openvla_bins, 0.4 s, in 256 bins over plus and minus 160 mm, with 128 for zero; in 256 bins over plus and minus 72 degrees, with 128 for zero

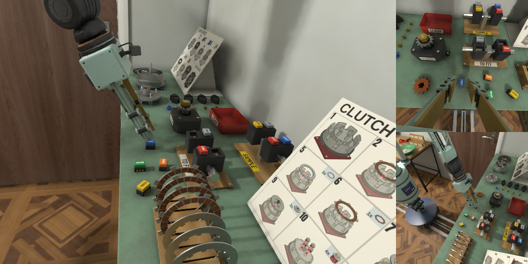R -146 -9 705, 36 78 51, 16 48 -86, 37. Camera 403, 11 -88 -47

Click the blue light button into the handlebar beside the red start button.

133 140 136 128 128 128 53
